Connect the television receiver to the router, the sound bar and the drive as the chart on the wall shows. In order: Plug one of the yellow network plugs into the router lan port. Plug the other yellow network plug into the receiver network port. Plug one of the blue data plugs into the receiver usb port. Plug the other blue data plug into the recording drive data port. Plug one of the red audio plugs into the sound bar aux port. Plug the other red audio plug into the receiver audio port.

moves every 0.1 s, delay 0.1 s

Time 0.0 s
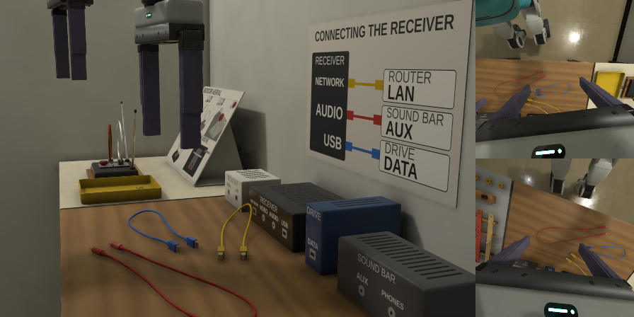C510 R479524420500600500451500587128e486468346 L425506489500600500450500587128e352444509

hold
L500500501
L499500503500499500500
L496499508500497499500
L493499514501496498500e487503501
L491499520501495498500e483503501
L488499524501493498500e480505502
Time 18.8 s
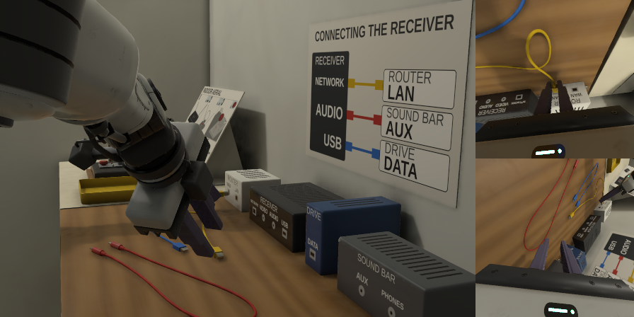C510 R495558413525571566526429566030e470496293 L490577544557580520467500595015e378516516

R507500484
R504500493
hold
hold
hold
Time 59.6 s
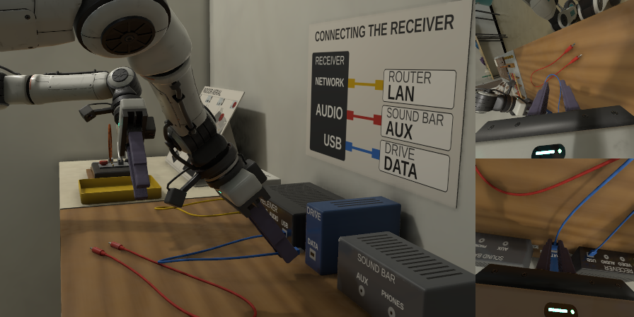C510 R524577449557580520467500594015e475488371 L454557483524571434477571567030e360510529

L485500504
L493500502
L498500501
R500500500
hold
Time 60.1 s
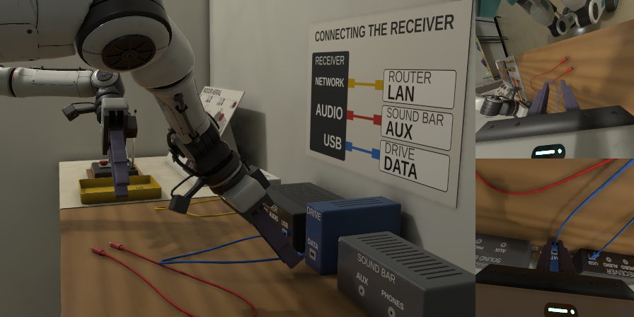C510 R525578449557580520467500594015e475488371 L448557484524571433477571567030e357508529

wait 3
R501501501
R502501503
R502501505
R503500504
R504500503
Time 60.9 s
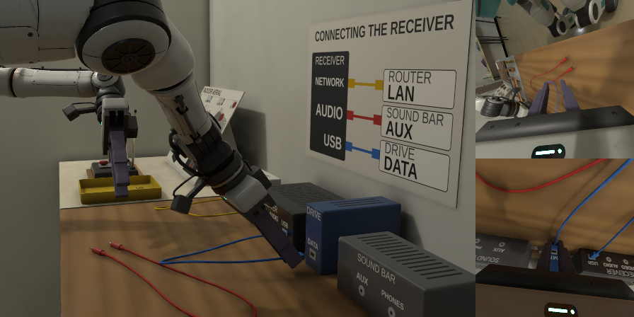C510 R525578451557580520467500594015e474489372 L448557484524571433477571567030e357508529

R504500502
R505500502
R505500502
R504500502
R505500502
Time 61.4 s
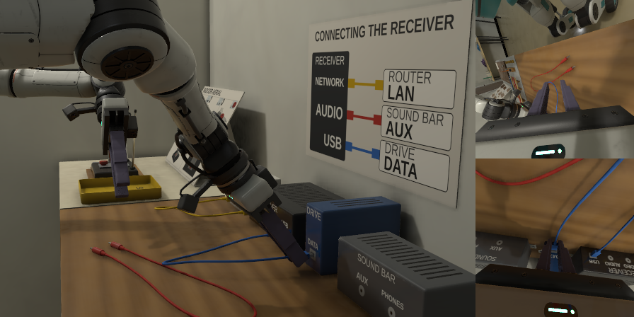C510 R528578452557580520467500594015e474490373 L448557484524571433477571567030e357508529

R506500502
R507500502
R509500503
R510500503
R511500504
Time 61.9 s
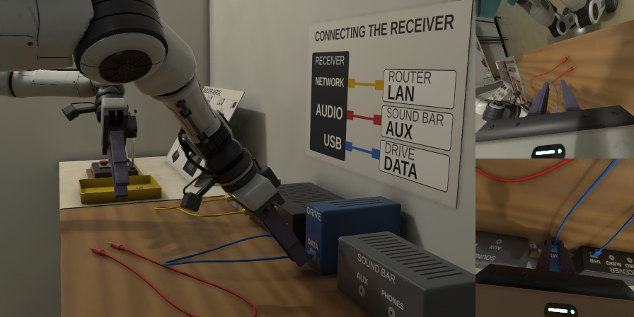C510 R529578452556581519467500594015e474491374 L448557484524571433477571567030e357508529

R512500504
R501501500500500500500
R501500500501500499500
hold
hold
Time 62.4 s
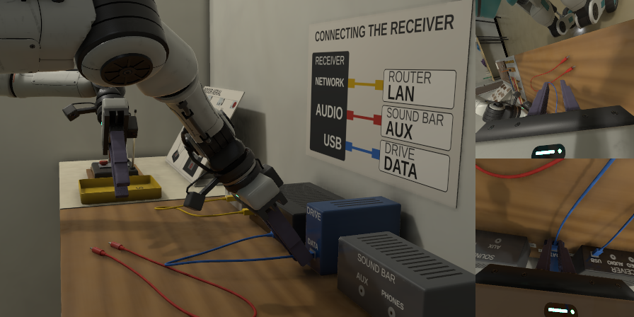C510 R530578452557580519467500594015e474491374 L448557484524571433477571567030e357508529

hold
hold
R500500500
R499500500501499499500
hold
R499500500500500500500
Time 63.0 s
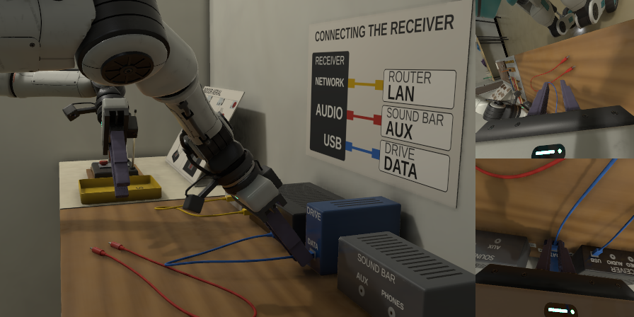C510 R530578452557579521467500594015e474491373 L448557484524571433477571567030e357508529

hold
hold
hold
R499500500500500500515
hold
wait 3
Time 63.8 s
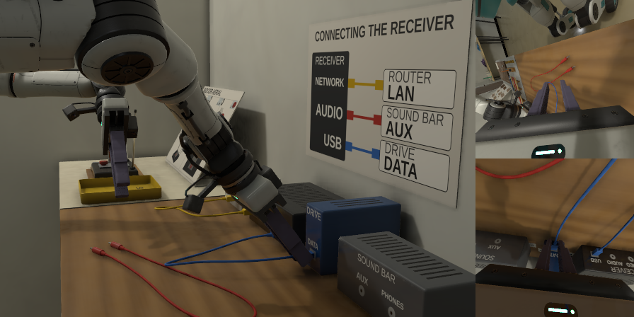C510 R529579453557580520467500594030e474491374 L448557484524571433477571567030e357508529

hold
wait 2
R498495499
R496489498
R493480497
R490474494
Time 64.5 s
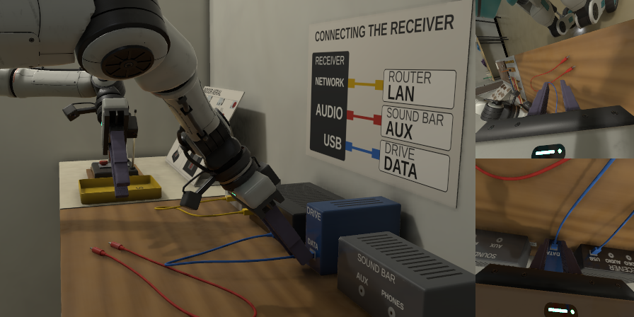C510 R528575452557580520467500594030e474487372 L448557484524571433477571567030e357508529

R488475487
R488481480
R488490469
R487497460
R485500452
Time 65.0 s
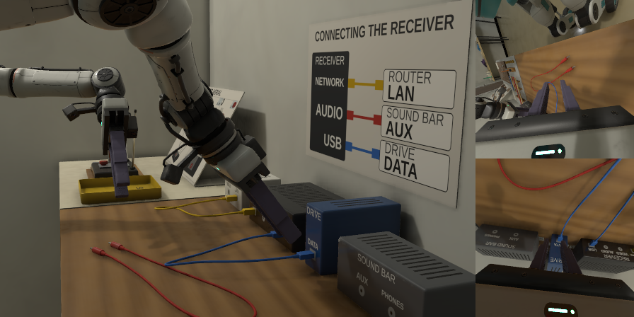C510 R521565441557579520467500594030e477476358 L448557484524570433477571567030e357508529

R484500447
R483501445
R484501448e502499450
R486501455e501505454
R489501463
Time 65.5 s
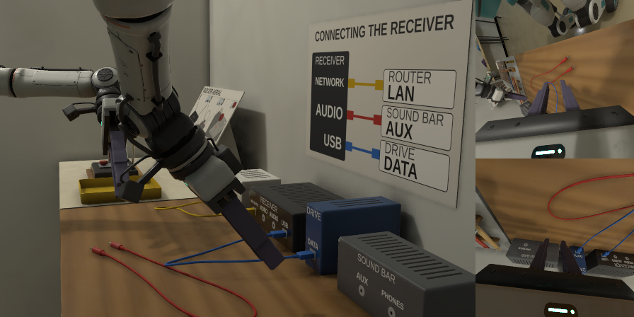C510 R513565413557579521467499594030e478473333 L448557484524570433477571567030e357508529

R493501474
R496501485e498503485
R498501493e500505491
hold
hold
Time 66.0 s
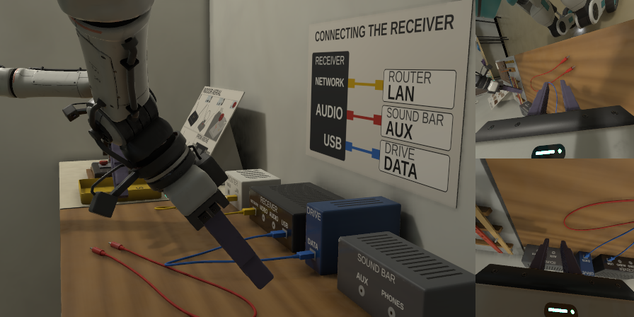C510 R510565403557580520467500594030e478474324 L448557484524571433477571567030e357508529

hold
hold
B500500501
B500500510
B500500526
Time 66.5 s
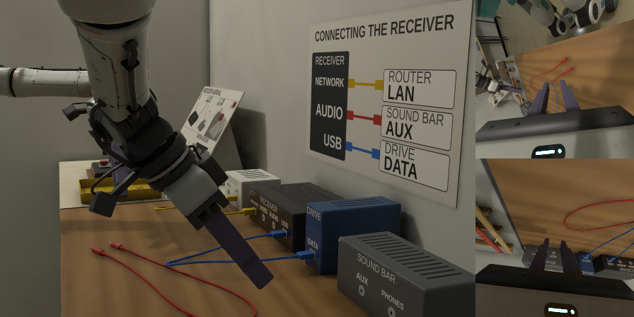C510 R509565404557580521466500594030e478474326 L447557485524571433476571566030e355508529

L499500501 B500500543
R499499502 B500500556
R499499502500499500500 B500500562
R500500501 B500500562
L500500500 B500500555
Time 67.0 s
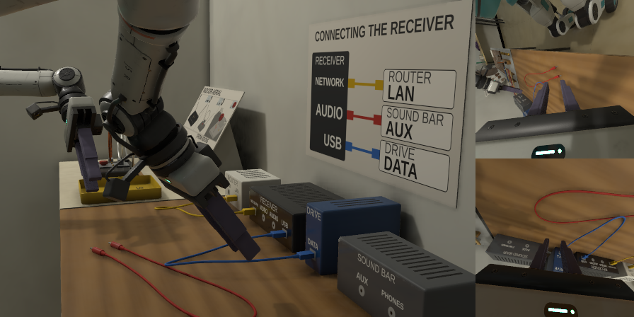C510 R504565432551580532447500585030e490474349 L426557498537571440463571560030e328507523

B500500543
R500500499 B500500525
L501500499
R501500498500501500500
hold
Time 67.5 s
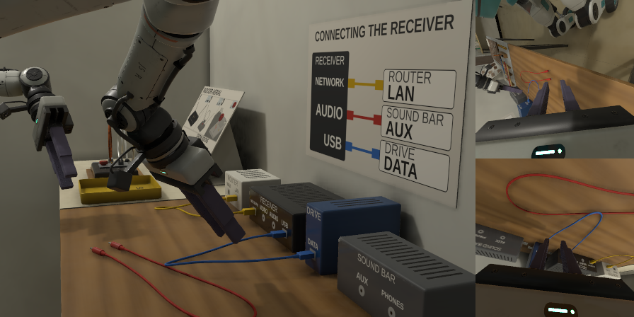C510 R500565443549580536441500580030e493474359 L417557502542571443458571557030e317507518

hold
hold
R499500500500505500500
R498500500500511501500
R496501501499519501500
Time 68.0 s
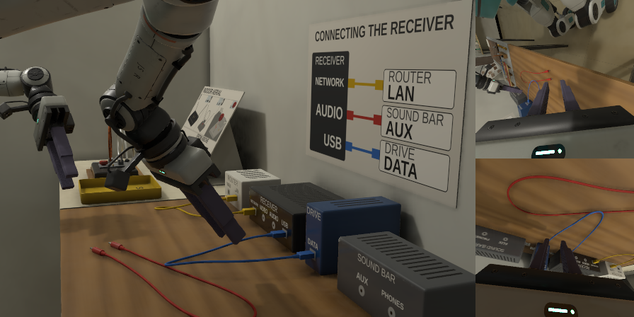C510 R500565443551580532447500585030e492474362 L417557502542571443458571557030e317508518

R494501502499527502500
R491501503499532502500
R488500504499534502500
R486500504500535503500
R485500504500535503500
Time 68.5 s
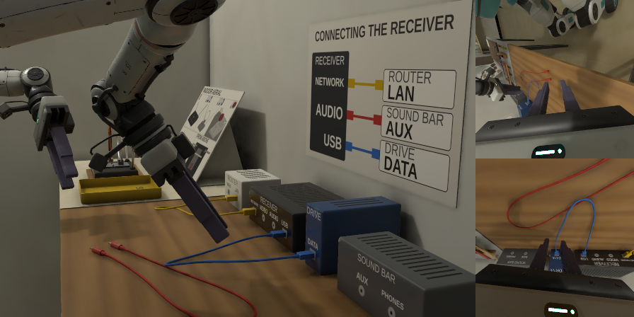C510 R494565444556583498504500600030e486478384 L417557502542571443458571557030e317508518

R484501505500535502500
R484501506501535502500
R484501506502534502500
R483501506502534502500
R483500506502535502500
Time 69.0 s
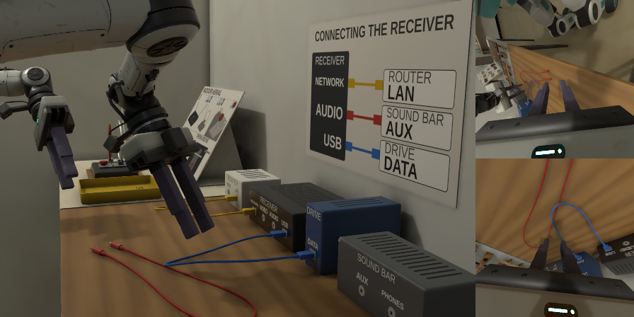C510 R485566447539585466565500576030e477486401 L417557502542571443458571557030e317508518

R482500507502535502500
R482501508503534501500
R482501509503534500500
R483501510503534500500
R482501510503534500500
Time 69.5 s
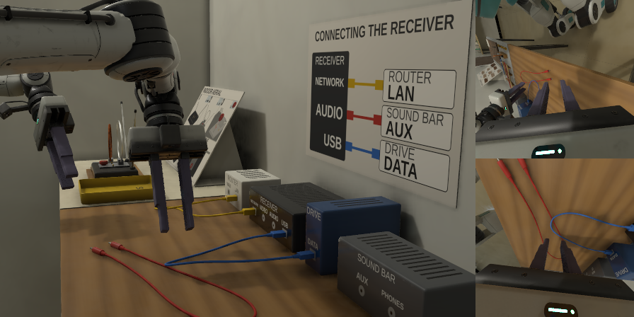C510 R475566452509588453598500519030e469493410 L417557502542571443458571557030e317507518

R482501511503535500500
R482500511503535500500
R483500512503534499500
R483501513503535499500
R483501513503535499500
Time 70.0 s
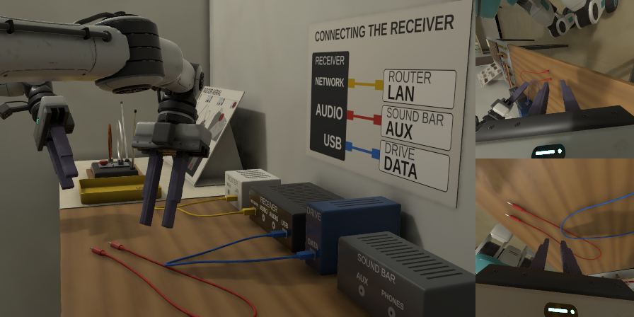C510 R466566458481590462589500455030e469496410 L417557502542571443458571557030e317507518

R484501513503535498500
R484500514502535498500e516496485
R484500514502535498500
R485500514501535498500
R486500514501535498500
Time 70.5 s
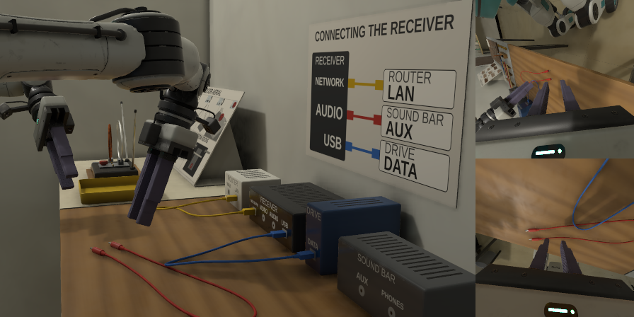C510 R457566466466592484543500410030e477495402 L417557502542571443458571557030e317508518

R487500514501536497500
R487500514501536497500
R487501514500535498500
R488501513500535498500
R489501513499535497500
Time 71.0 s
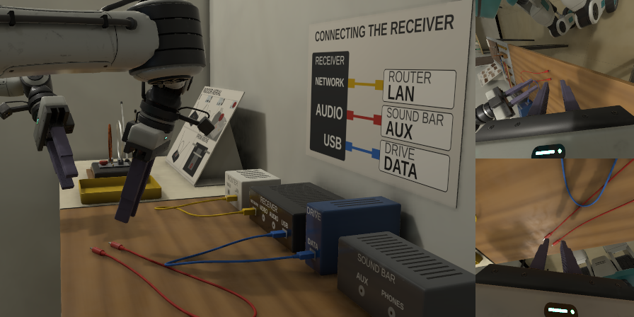C510 R450567473468594507477500403030e482492395 L417557502542571443458571557030e317508518

R490502512499534498500
R492509510499530498500
R496516506499524499500
R497517503500514500500
R499514501500506500500
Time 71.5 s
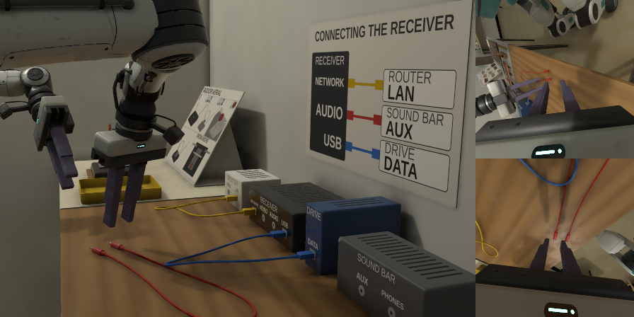C510 R446572478477595519435500424030e482489395 L417557502542571443458571557030e317508518

R500508500
R500503500
hold
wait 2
R500504500
R500508500
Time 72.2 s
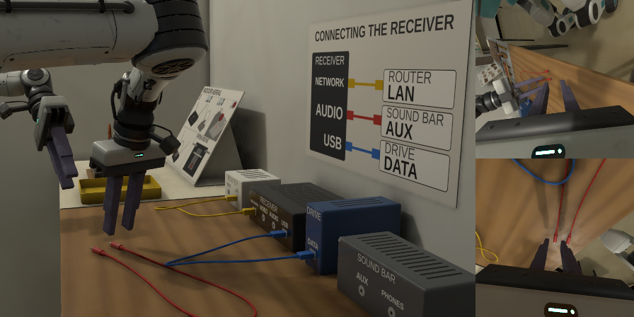C510 R446575478478595520434500425030e482490395 L417557502542571443458571557030e317508518

R500514500
R500517500
R500514500
R500509500
R500505500
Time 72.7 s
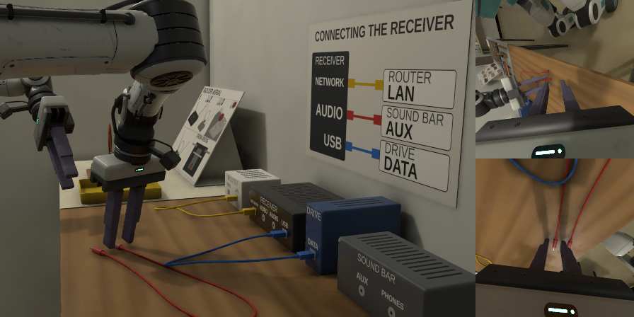C510 R446582478478596519434500425030e482494396 L417557502542571443458571557030e317508518

hold
R500501500
hold
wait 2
R499500500500500499470
hold
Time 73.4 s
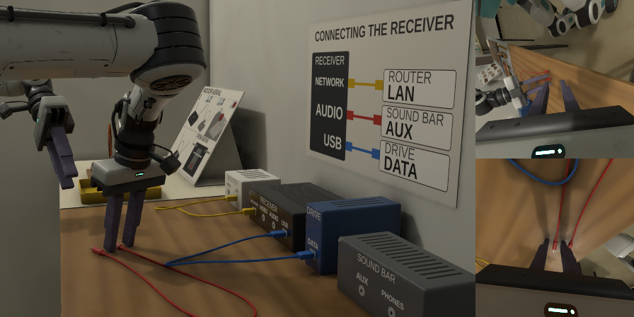C510 R446583478478595520434500425030e481494396 L417557502542571443458571557030e317508518

hold
hold
hold
hold
hold
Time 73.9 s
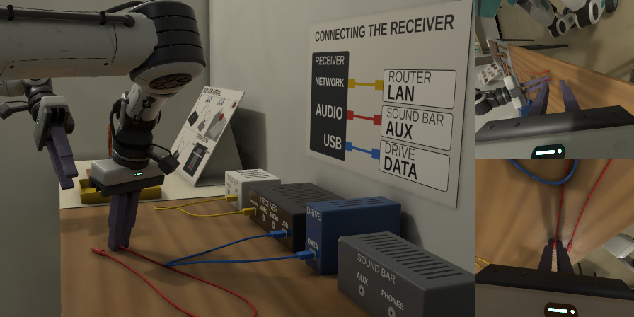C510 R446583478479596520434500425010e481494397 L417557502542571443458571557030e317508518

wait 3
R500494500
R501487499500499500500
R501476499500498500500
R502469498500495501500
R506470494500487501500
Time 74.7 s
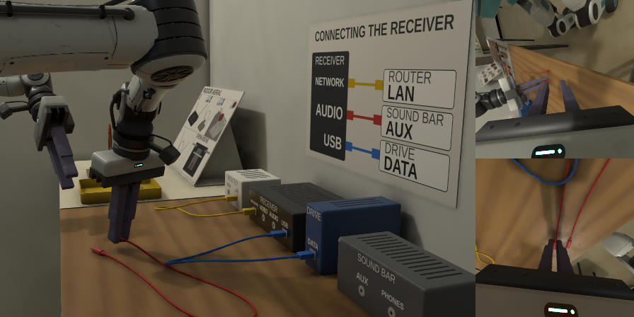C510 R446575478478596519435501424010e482489395 L417557502542571443458571557030e317508518

R510477489499479500500
R515487485499472500500
R519495482500468500500
R522499479500466500500
R523500478500465500500
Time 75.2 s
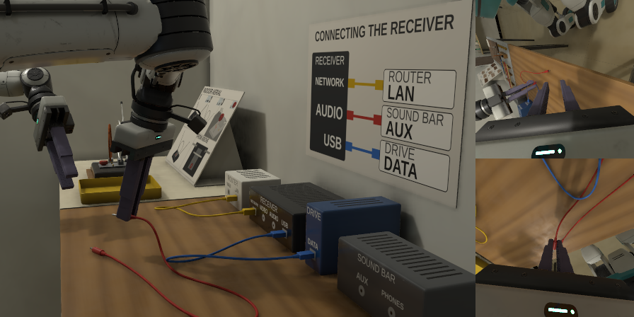C510 R454567470471596507477500403010e484490392 L417557502542571443458571557030e317508518

R524500478500465500500
R525501478500465500500
R525501478500465500500
R525500479500466500500
R525500479500466499500
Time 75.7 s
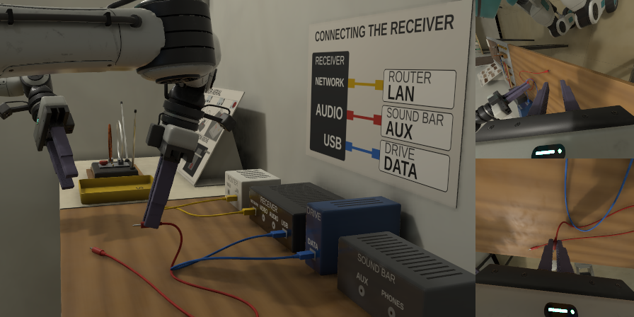C510 R467567458472595488542501409010e485493391 L417557502542571443458571557030e317508518

R526500479500465499500
R526500479500465500500
R526500479499466500500
R527500479500466499500
R527500480500465500500
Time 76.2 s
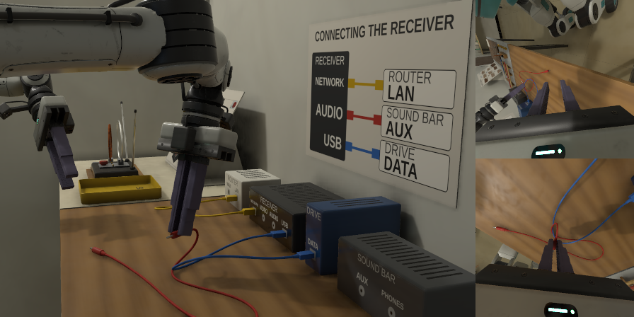C510 R481567447485596474588501453010e486492389 L417557502542571443458571557030e317508518

R527500480500465500500
R527500481500466500500e507493485
R527500481500466500500e507490484
R526500481499466500500e507491481
R526500482499466500500e508495478
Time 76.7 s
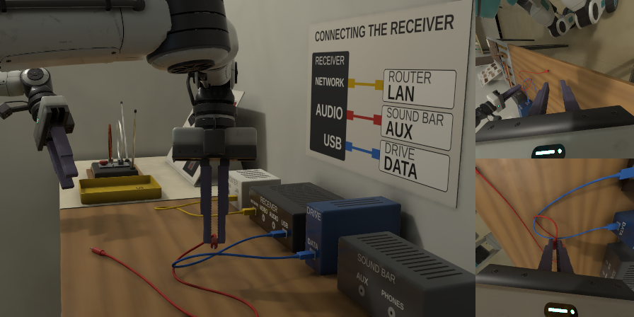C510 R496567436504596471599500516010e490488380 L417557502542571443458571557030e317508518

R527500482500466500500
R527501482500466500500
R526500483500465500500
R526499484500465500500
R526500483500466500500
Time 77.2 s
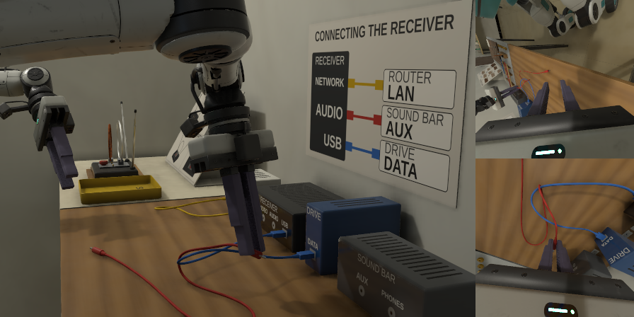C510 R510567426521596480568500573010e495486364 L417557502542571443458571557030e317507518

R525501483500466501500
R525500484500466500500
R524499484500466500500
R524500485500466500500
R523504487500467500500
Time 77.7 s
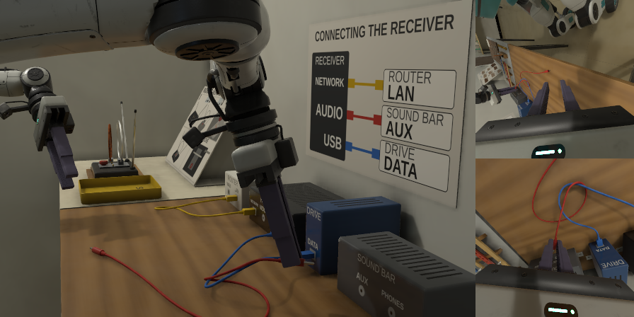C510 R524567417529596497510500599010e495487344 L417557502542570443458571557030e317507518

R520508490500470500500e497502475
R519516495500477499500e499506488
R517522499500485499500
R513521501499492500500
R508514502
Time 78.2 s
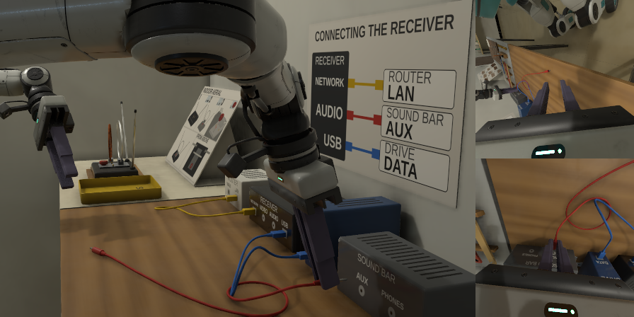C510 R535575414528596509468500595010e495491338 L417557502542571443458571557030e317507518

R503506501
hold
R500500500
hold
hold
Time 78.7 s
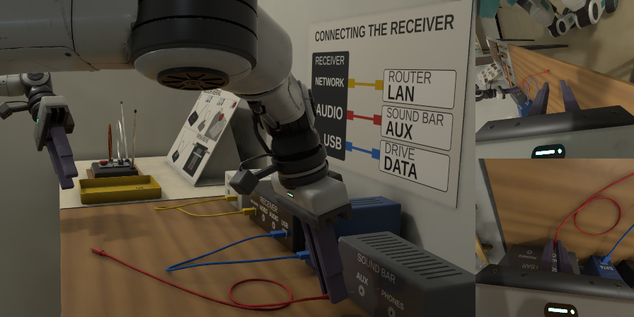C510 R536577414528596509467500594010e495491339 L417557502542571443458571557030e317507518

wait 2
R501500501
R502500503
R503499504
R504499503
R505500502
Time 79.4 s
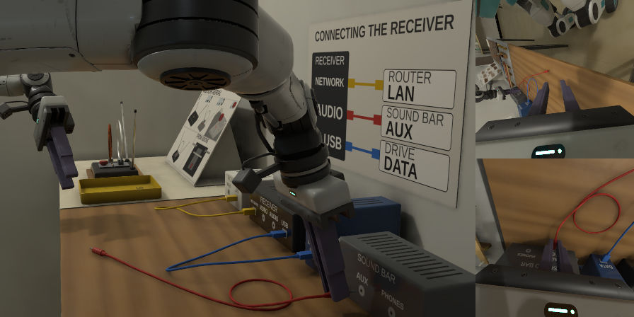C510 R537577415528596509467500594010e496491341 L417557502542571443458571557030e317507518

R505500501
R504500502
R504500502
R505500501
R505500502
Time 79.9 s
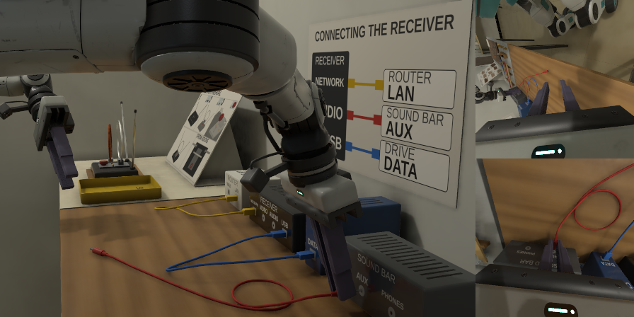C510 R540577416527596509467500594010e496492342 L417557502542571443458571557030e317507518

R506499502501500499500
R507499502
R508499503
R507499503
R509499503
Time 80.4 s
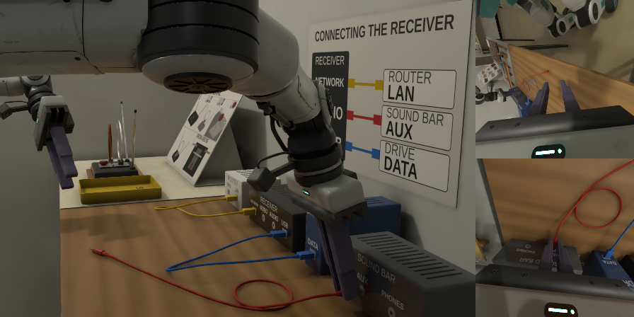C510 R541577417526596509467500594010e496492344 L417557502542571443458571557030e317507518

R510499504
R512499504
R511499504
R512499504
R514499505
